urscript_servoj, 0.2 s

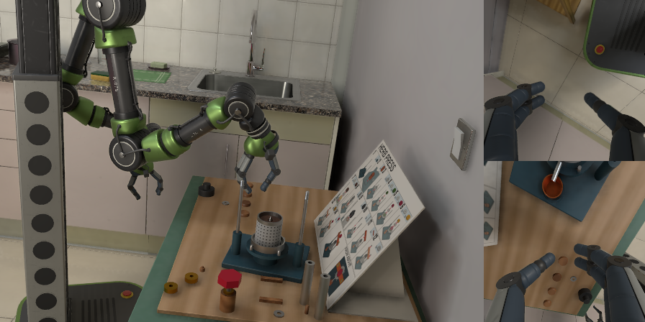R joints 37 4 125 24 -97 149, 429 -428 954, -3 0 -100, -100 -7 3, 28, tips 0 -23 145, 12 23 146, -12 22 146. L joints 3 -29 100 0 -97 0, 232 228 641, 24 1 -97, -97 -5 -25, 59, tips 0 39 145, 12 -37 146, -12 -37 146. Torso joints 627. Base. Camera 5 -1633 1500, 28 89 -35, 96 -27 9
servoj([0.6385, 0.0645, 2.1770, 0.4158, -1.6896, 2.6016]) # right
rq_move(198) # right
set_thumb([0.000, -0.023, 0.145]) # right
set_index([0.012, 0.023, 0.146]) # right
set_middle([-0.012, 0.022, 0.146]) # right
servoj([0.0441, -0.4990, 1.7376, -0.0010, -1.6881, 0.0039]) # left
rq_move(135) # left
set_thumb([0.000, 0.039, 0.145]) # left
set_index([0.012, -0.037, 0.146]) # left
set_middle([-0.012, -0.037, 0.146]) # left
set_torso([0.627])
set_base([0.000, 0.000, 0.0000])

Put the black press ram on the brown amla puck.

servoj([0.5042, -0.0726, 2.2976, 0.3514, -1.6410, 2.6817]) # right
rq_move(196) # right
set_thumb([0.000, -0.024, 0.146]) # right
set_index([0.012, 0.022, 0.147]) # right
servoj([0.0450, -0.4993, 1.7378, -0.0008, -1.6876, 0.0028]) # left
set_index([0.012, -0.038, 0.147]) # left
set_middle([-0.012, -0.038, 0.147]) # left
set_base([0.000, 0.000, 0.0001])
